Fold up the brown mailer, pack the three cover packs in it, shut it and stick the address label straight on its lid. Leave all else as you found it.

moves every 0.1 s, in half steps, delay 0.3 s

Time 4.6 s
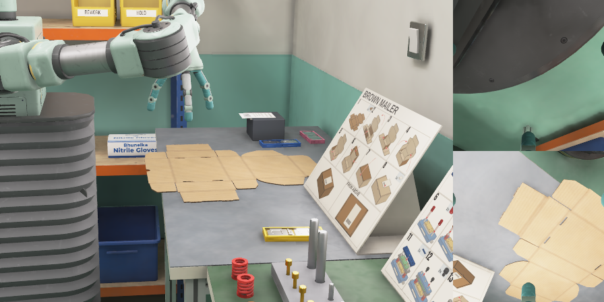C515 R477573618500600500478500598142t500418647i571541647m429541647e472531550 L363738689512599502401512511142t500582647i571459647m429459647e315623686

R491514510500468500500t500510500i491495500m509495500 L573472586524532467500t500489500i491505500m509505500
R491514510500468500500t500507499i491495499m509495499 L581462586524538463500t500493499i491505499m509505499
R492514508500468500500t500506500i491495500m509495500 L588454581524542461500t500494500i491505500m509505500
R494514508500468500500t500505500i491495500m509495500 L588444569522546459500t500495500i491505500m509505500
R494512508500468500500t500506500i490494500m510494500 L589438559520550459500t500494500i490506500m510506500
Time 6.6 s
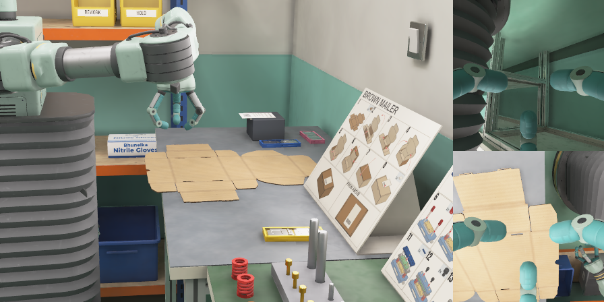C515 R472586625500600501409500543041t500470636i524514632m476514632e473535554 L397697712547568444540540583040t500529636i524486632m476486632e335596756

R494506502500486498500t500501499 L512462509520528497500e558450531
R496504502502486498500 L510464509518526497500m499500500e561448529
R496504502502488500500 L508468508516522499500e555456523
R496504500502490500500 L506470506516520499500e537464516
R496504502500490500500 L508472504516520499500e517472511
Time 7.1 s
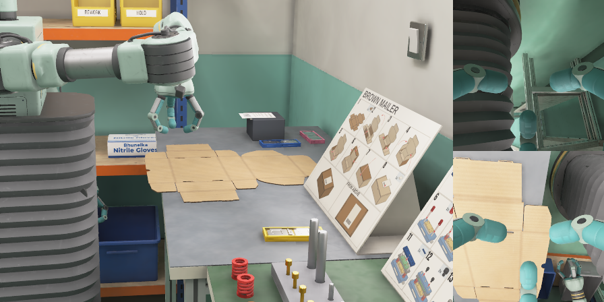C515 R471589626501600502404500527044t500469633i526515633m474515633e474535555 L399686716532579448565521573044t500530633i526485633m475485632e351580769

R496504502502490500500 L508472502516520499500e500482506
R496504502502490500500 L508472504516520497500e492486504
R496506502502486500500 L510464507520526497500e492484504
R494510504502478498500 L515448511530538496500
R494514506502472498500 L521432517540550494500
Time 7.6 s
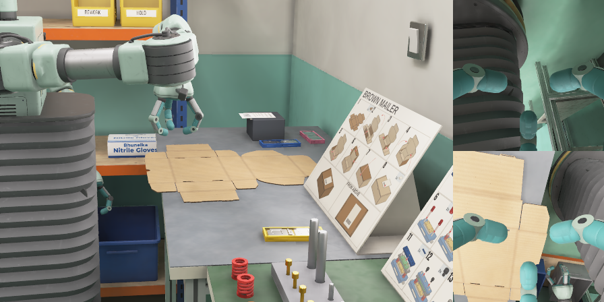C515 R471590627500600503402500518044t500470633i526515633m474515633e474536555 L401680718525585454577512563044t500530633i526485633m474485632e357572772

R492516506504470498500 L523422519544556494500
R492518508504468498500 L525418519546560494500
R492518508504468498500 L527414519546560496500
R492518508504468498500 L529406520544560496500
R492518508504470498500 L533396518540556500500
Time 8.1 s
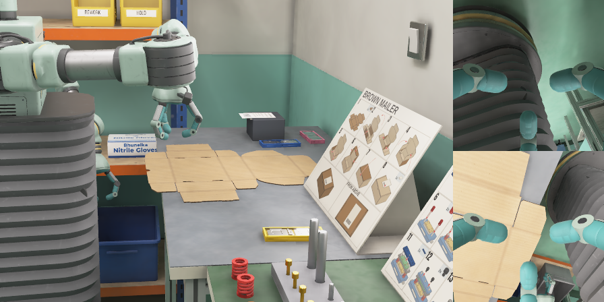C515 R470593628500600505400500501044t500470633i526515633m474515633e474537556 L404669722516594470593496537045t500530633i526485633m474485632e356565774

R492518508504468498500 L537386516534550502500
R492520508504468498500 L541382514524540505500
R492520508506468498500 L544382510514532509500
R492522508506470498500 L548384507505522512500
R492524508504470498500 L552386501501516512500
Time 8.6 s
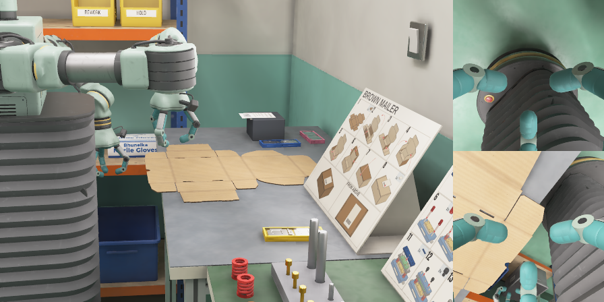C515 R468598631500600508403502474044t500470633i526515633m474515633e474540556 L413644727510599497599489487045t500530633i526485633m474485632e361559776

R494528508504470498500 L560390495499512512500e568478500
R494530508504472498500 L571398488499512510500e586478495
R494534508504472498500 L583410478500510506500
R492536508504474498500 L590432471500508504500
R494538506504478500500 L592460467496504502500
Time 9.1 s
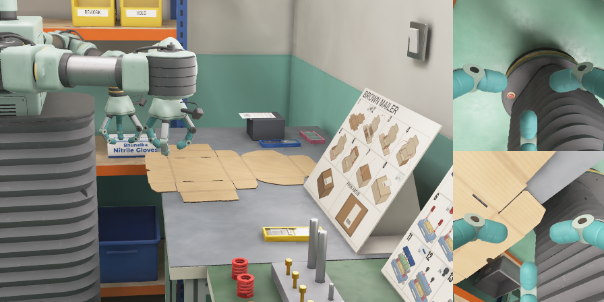C515 R466604633499599511413504452044t500470633i526515633m474515633e475544557 L425619729502600500596498471045t500530633i526485633m474485632e373554776

R494538504504484500500 L584492468492504500500
R496540504502490500500 L565526475488502497500
R496542502 L545552480484500495500
R496542502 L533566486484500495500
R498534500500498498500 L523558491486500495500
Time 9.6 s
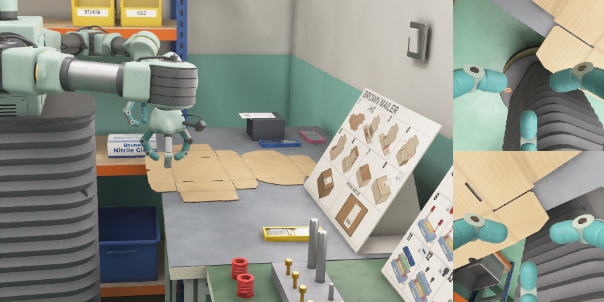C515 R466612635497599513422506438044t500470633i526515633m474515633e475549558 L443609723500600497594499466045t500530633i526485633m474485632e391553772

R498520500 L512534495
L502512496496500498500
hold
hold
L498496498
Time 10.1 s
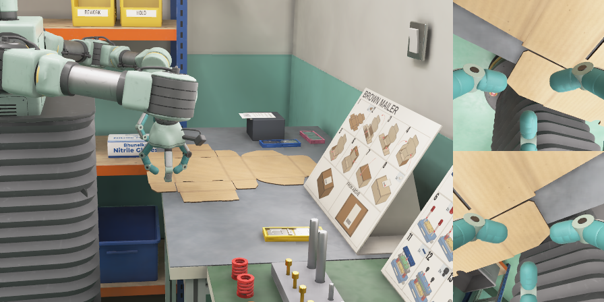C515 R465621636497599513424506436044t500470633i526515633m474515633e475554559 L451621720502599487594494466045t500530633i526485633m474485632e393561770

hold
hold
R498496496 L498494496
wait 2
R498496498 L498496498
hold
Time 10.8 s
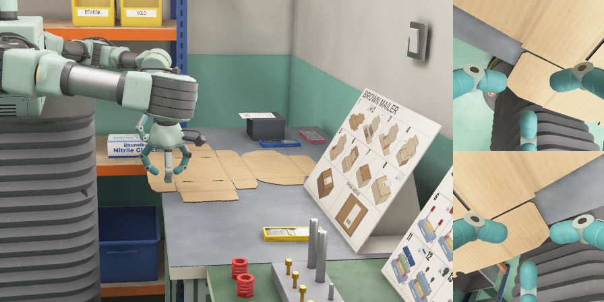C515 R465621636497599513424507436044t500470633i526515633m474515633e475554559 L451621720502599486594493466045t500530633i526485633m474485632e393561770

hold
R498510500 L498510498
R498524502 L498522496
R498534504502502500500 L498532494
R498534504 L500532494
R498526502 L500528496
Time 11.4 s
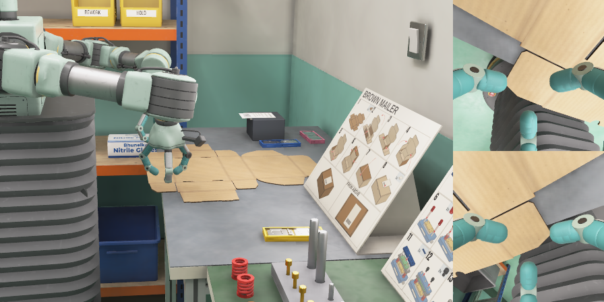C515 R465623636497599513424507436044t500470633i526515633m474515633e474555559 L450623719502599486594493466045t500530633i526485633m474485632e393562770

R498520500 L498522496
R498516498 L498516498
R498514498 L498512498
R498508500 L498508498
R498504500
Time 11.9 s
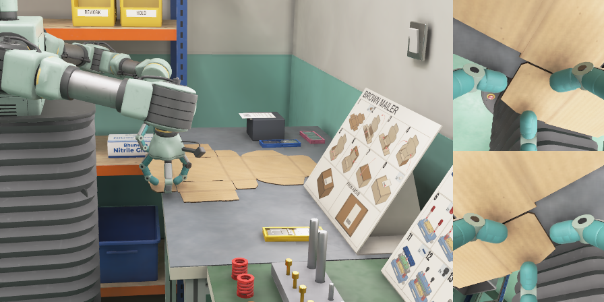C515 R465629637497599514423507437044t500470633i526515633m474515633e474560559 L451629719502599486594493466045t500530633i526485633m474485632e393565769

hold
hold
R498500506 L501500490
R495498512i500500502 L501498484
R495498516 L501498480i500500502
R495498516i500499502 L501496482i500501502
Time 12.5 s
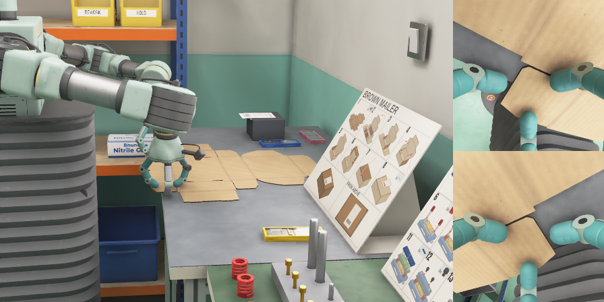C515 R465630637498599514423507437044t500470633i526515631m474515633e474561559 L451630719502599486594493466044t500530633i526485632m474485632e393565769

R495494510 L501492488
R496490506 L501490490
R496486504i498498500 L500484492
R498480504i496498499 L500478492i497503499
R498472506i495497499 L498470492498500498500
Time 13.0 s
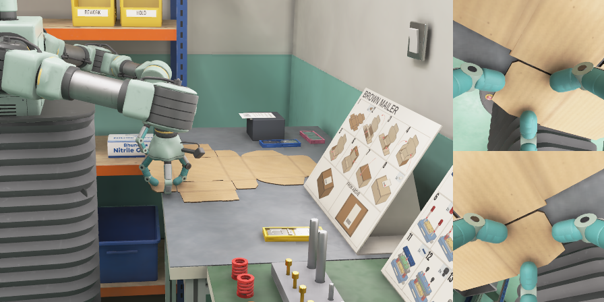C515 R465629639498599514423507437046t500470633i529516634m474515633e474560562 L451629716502599487594493466046t500530633i528483634m474485632e395566768

R498464508504498500500i495497498 L499466488496500498500i495504497
R495460514508498500500i494497497 L501460484492500498500i494504497
R495456518512500503500i493496497 L503458478490500497500i493504496
R493456526514500503500i491495496 L504456470488500497500i491505496
R492456532518500503500i490495496 L504458464484502497500
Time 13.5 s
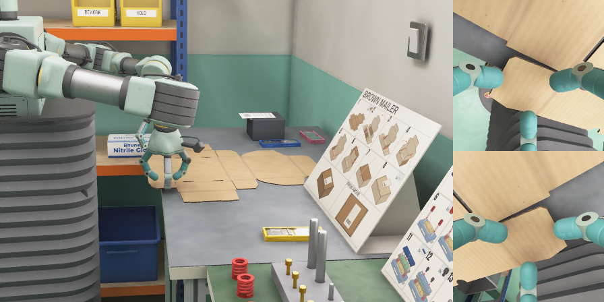C515 R464625640497599514423507437047t500470633i530517635m474515633e475558563 L451625715503599486594493467047t500530633i530483635m474485632e395564768

R492462538520498503500i488494495 L506460458480502497500i489506496
R492470544524498503500i488494496 L507468452478502497500i489506497
R489484548524500505500i490495498 L507484448476500497500i491505499
R489496549524500505500 L507496448476500497500
R490504546524500505500i500500503 L507504452476500497500i500500503
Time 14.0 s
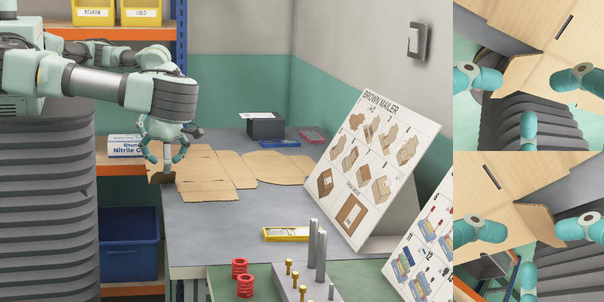C515 R463615646496597525423513438044t500470633i526515630m474515633e475556562 L452615709505597475594487468044t500530633i526485630m474485632e396562769

R490506544524500503500i504502505 L506506454476500497500i505498505
R490508542522500503500i508504507 L506508454478500497500i508496507
R490508542520500503500i507503505 L506508454480500495500i507496505
R490512540518500503500i506503503 L506512456482500495500i506496503
R490520538518500503500i505503502 L504518458482500497500i505497502
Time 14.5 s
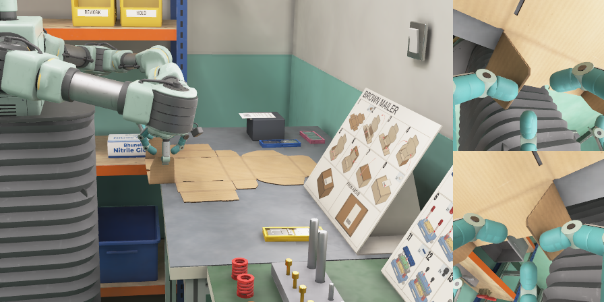C515 R462614656493591540422520440039t500470633i518511629m474515633e474563563 L454614699507592460593480470039t500530633i519489629m474485632e396566767

R492526534516500503500 L504526462484500497500
R492530530514500503500i503502501 L504530466488500497500i502498500
R493532524510500501500i502501500 L503532472490500497500
R495532518508500500500 L501532480
R496522508i500500499 L501522488496500498500i500500499
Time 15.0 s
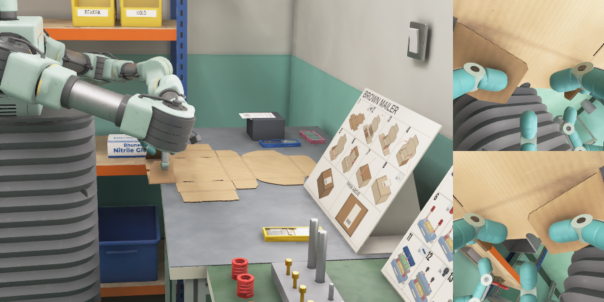C515 R460618666490585552422526443044t500470633i526515634m474515633e472572565 L456618690509585448593474473045t500530633i527485634m474485632e397573765

R498504498 L498504498
R503470474494500500500 L493468522506500500500i500501500
R511434449486500497500i500501500 L491434548514500503500
R524412425478502495500 L496412576522500503500
R533416414474500495500i499500500 L503416588526500505500i499500500
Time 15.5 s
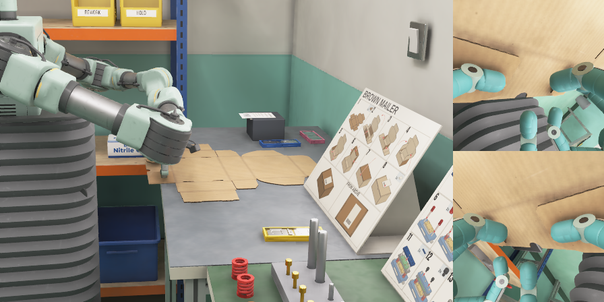C515 R459623669490582556422529444045t500470633i527515633m474515633e471577566 L456623686510582444592471474045t500530633i527484633m474485632e396577764

R555440415472500497500i499499500 L523438593528500505500
R578462424472500497500 L547460593528500505500
R597484445474500497500 L572484582526500505500
R604496466478500497500 L587498567524500505500i500501500
R605506482480500497500 L593506553520500503500
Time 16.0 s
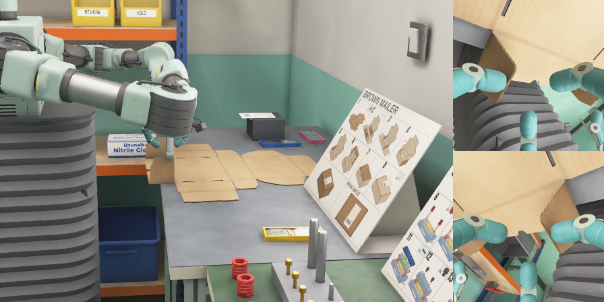C515 R465608654493590543423522441045t500470633i527516633m474515633e474560559 L457608703508590458593478471045t500530633i527484633m474485632e396564768

R605512490482500497500 L594512543518500503500
R602514493484500495500 L594514539516500501500
R600516495486500495500 L594516535516500501500
R596520497486500495500 L590518533516500501500
R590526497488500495500 L584524531514500501500
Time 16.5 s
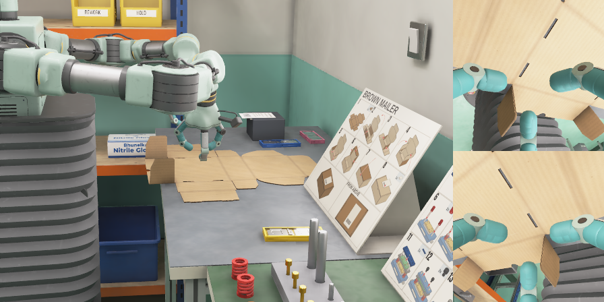C515 R491609646495597525423512437044t500470633i526515633m474515633e476549564 L478609719504597474594488467045t500530633i527485633m474485632e413557761

R578536498490500495500 L573538526512500501500
R562550499492500498500 L557550519510500501500
R536564500494500498500 L534562510
R514566499 L514568503
R502548498 L502548500502498498500
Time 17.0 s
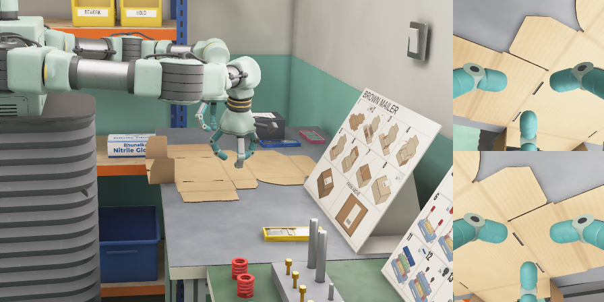C515 R511614645497599517423508436044t500470633i526515633m474515633e477549574 L496614727502599483594492466045t500530633i527485633m474485632e425555751

hold
hold
hold
L498498498
hold
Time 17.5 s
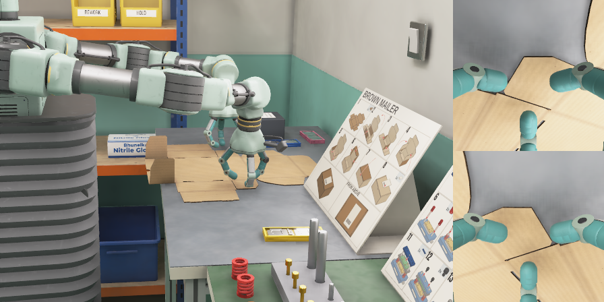C515 R516626645497599514423507436044t500470633i526515633m474515633e477555580 L501626728502599486594493467045t500530633i527485633m474485632e430561745

R496500500 L498500498
R496506500 L498504496
R496510500 L498510496
R498514500 L498514496
R498514502 L498512496
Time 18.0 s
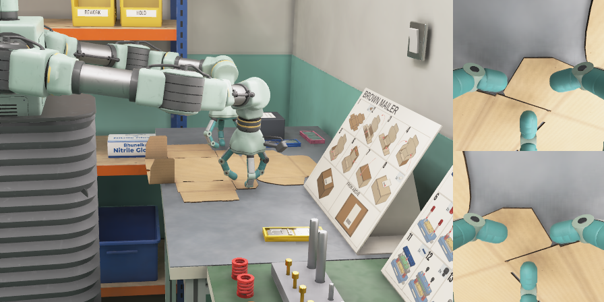C515 R516627645497599514423507436044t500470633i526515633m474515633e477556580 L501627728502599486594493467045t500530633i527485633m474485632e430561745

R498512502 L498510496
R496506504 L498506492
R496502508 L501502488
R495500514 L501500482500502500500
R495500516 L501500482i499500500
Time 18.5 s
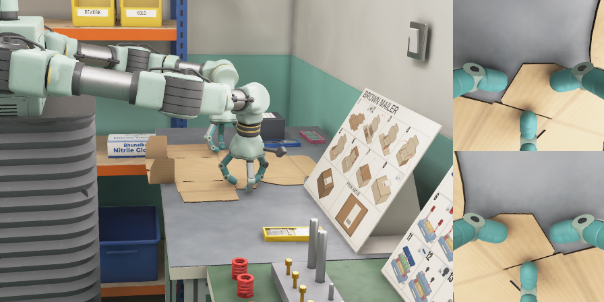C515 R516630646497599514423507436044t500470633i526515632m474515633e477557581 L501630728502599486594493467045t500530633i526485633m474485632e430562745

R495498512 L501496486
R496492506 L499492490
R496486504 L499486490
R496480504i497499500 L498480492
R496474504502500500500i497498500 L498474492i496502499
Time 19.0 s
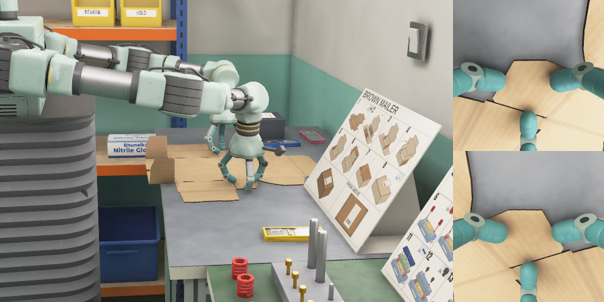C515 R515630648498599514423507436046t500470633i528516632m474515633e476557583 L502630725502599487594493466046t500530633i528484633m474485632e431563744

R496468506504500500500i496497499 L499466490498500498500
R493462512506500500500i495497498 L499460484494500498500i495503498
R493458516510500503500 L501456480490500497500i494503498
R493456524512500503500i493496497 L501456474488500499500i493503497
R492456530514500503500i491495497 L504456466486500497500i492504497
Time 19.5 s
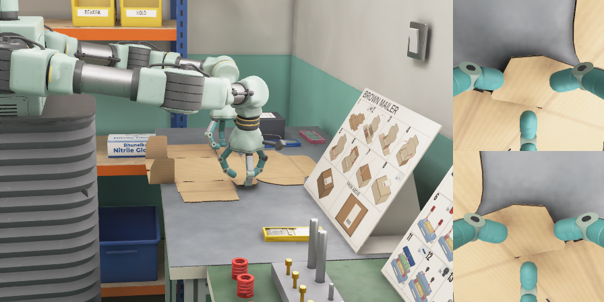C515 R515625649497599515423508436047t500470633i530517634m474515633e477555582 L502624724503599486594492466047t500530633i530483634m474485632e430560745

R490460536518500503500i490494496 L504460460482500497500i491505496
R488464541522500503500i489493496 L504464454478500497500i490505497
R488478545524500505500 L505478450476502497500i491505498
R487492549524500505500 L507492448476502497500
R487502547524500505500i498499502 L507502450476500497500i498500502
